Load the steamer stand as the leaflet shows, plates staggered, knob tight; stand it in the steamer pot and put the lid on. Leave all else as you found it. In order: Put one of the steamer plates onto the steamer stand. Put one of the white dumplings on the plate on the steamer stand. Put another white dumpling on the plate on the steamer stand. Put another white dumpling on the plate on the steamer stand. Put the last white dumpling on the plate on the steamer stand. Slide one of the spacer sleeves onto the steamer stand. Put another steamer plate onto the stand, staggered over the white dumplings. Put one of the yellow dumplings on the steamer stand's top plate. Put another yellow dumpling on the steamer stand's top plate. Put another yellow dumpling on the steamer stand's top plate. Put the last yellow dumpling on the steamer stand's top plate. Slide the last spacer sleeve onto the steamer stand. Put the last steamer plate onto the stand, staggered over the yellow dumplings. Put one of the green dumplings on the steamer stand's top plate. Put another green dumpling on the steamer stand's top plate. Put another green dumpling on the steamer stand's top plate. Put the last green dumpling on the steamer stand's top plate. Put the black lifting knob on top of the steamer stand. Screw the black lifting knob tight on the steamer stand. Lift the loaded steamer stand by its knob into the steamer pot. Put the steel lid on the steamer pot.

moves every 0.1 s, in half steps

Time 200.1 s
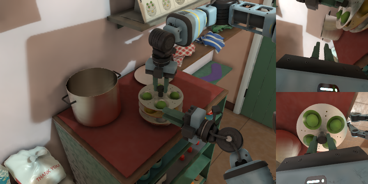C536 R514635437500600500592500462030e577572480 L513625392419501558500600500016e581652291

hold
hold
R500502500500504500518
hold
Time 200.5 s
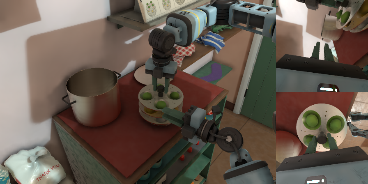C536 R515636437500600500592500460042e577572480 L513625392419501558500600500016e581652291

hold
R500500500
R500500500500478500500
R500500500500436500500
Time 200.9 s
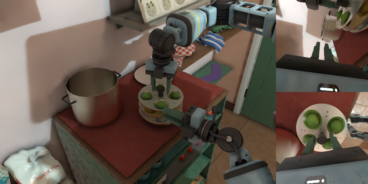C536 R515636437500600500596500472048e577572480 L513624392419501558500600500016e581652291

R500500500500406500500e500494500
R500500500500396500500
R500500500500396500500
R500502500500396500500e499496502
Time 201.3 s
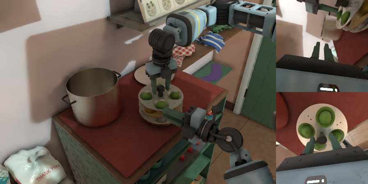C536 R515636437501600500588499547048e577572480 L513625392419501558500600500016e581652291

R500500500499396502500
R500498500499398502500
R499498502502418504500
R499502502504454511500
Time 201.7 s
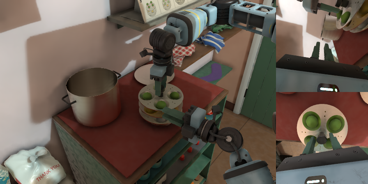C536 R514636437498600500541501591048e578571480 L513624392419500558500600500016e581652292

R497502500505480519500
R497502500507486526500e526496513
R497504500508484529500
R496502502508484529500
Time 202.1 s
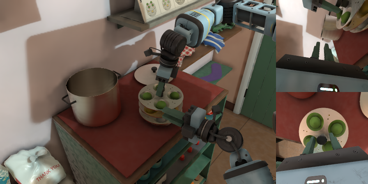C536 R514636437478598504529502596048e583571483 L513624392419500558500600500016e581652291

R497502500508484529500
R496500499506482531500
R497500500506482531500
R497500500506484531500
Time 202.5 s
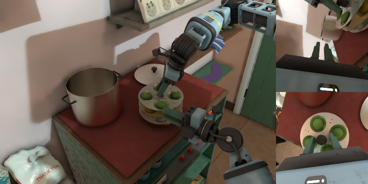C536 R513636437456590505516502599048e591573486 L513625392419501558500600500016e581652291

R498500499504484527500
R498500499504486521500
R498500499504492514500
hold
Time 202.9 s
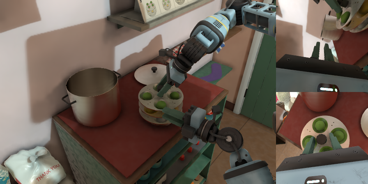C536 R512636437444583504507500600048e596576488 L513625392419501558500600500016e581652291

hold
hold
R500500500500500500460
R500500500500500500460
R500500500500500500460
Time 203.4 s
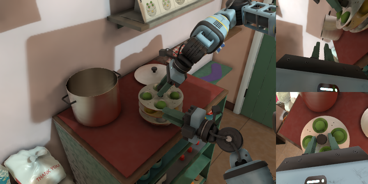C536 R512636437444583504507500600032e596576488 L513625392419501558500600500016e581652291

R500500500500500500468
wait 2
R500496500
R500490500
R500476500
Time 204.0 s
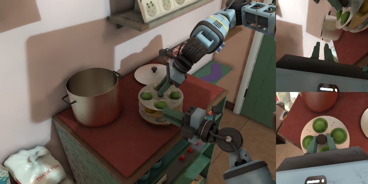C536 R512636437445583504507500600031e596576488 L513625392419501558501600500016e581652291

R500456500e503476502
R494434501e503466502
R492416501e502466501
R483410502e497468500
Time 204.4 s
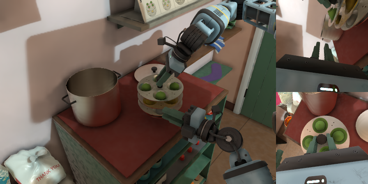C536 R511623437445584504507500600031e596570488 L513625392419501558501600500016e581652292

R473408502e488466496
R463410504e481464492
R457414506e476468491
R451422507e472468488
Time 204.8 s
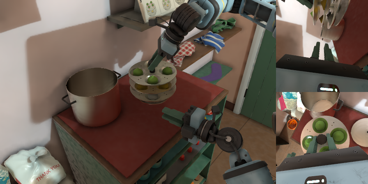C536 R503606439445584504507500600031e592563487 L513625392419501558501600500016e581652292

R444422509e465468483
R437428509e458474479
R431442509e456476478
R426448510502500504500e454476474
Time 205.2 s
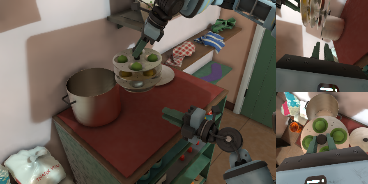C536 R488593441445583503507500600031e583557482 L513625392419501558500600500016e581652291

R422456512e450484470
R419472512e443494465
R416482512e442498461
R416488512e444496458
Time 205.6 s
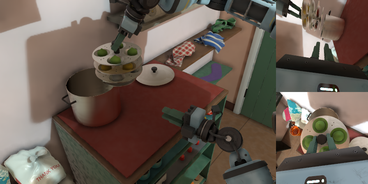C536 R470589444445583504507500600031e571556474 L513624392419501558500600500016e581652292

R416498512e445498454
R416500512e444504448
R419500512e438506440
R427502511e448506440
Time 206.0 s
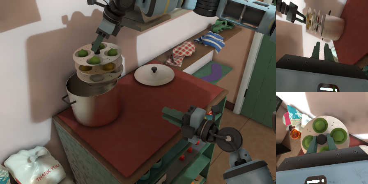C536 R451591447445583503507500600031e557557463 L513625392419501558501600500016e581652292

R440502508500502503500e451506443
R458498505e465504454
R475498503e479502468
R489494501502500501500e488498483
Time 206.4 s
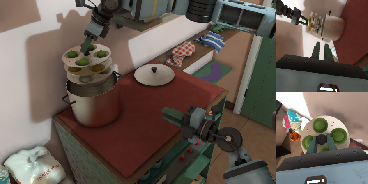C536 R442592448444583504507500600031e549558452 L513625392419501558501600500016e581652291

Re497498495
hold
R503488500
hold
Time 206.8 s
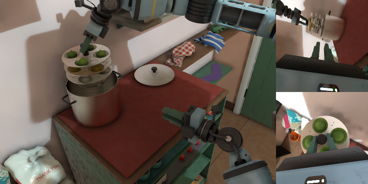C536 R442592448444583504507500600031e549558451 L513625392419501558501600500016e581652291

hold
R504490498500500503500
hold
R507498498
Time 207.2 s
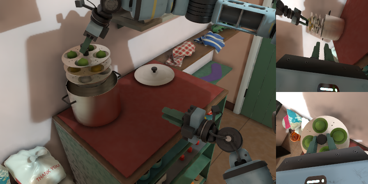C536 R442592448444583504507500600031e549558452 L513625392419501558501600500016e581652291

R507508495
R508524493
R509538492
R507556495e503526512
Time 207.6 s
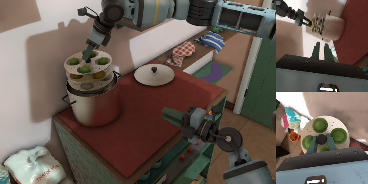C536 R443601447444582504507500600031e550562454 L513625392419501558501600500016e581652291

R504566498e499530507
R504572498e501534506
R504570498e500534503
R504570498e500534500
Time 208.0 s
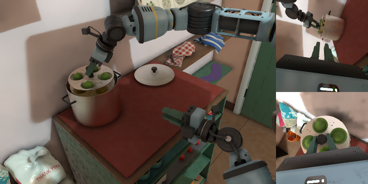C536 R443619447443582504508500600031e550570455 L513625392419501558501600500016e581652291

R505568497e497534498
R504556498e498528496
R504540498e498520496
R504522498e498512499
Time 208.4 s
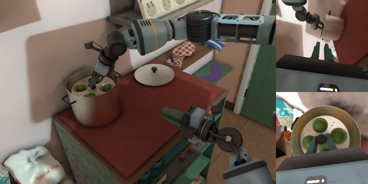C536 R443632447444582504507500600031e550577453 L513625392419501558501600500016e581652291

R506516499e498510499
R504510501e498506499
R503504500e499504502
R502500497e498502503
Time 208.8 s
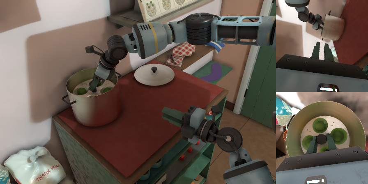C536 R443635447444582504508500600031e550579453 L513625392419501558501600500016e581652291

Re499500504
hold
hold
R504500498
R504502498
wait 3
R503492500
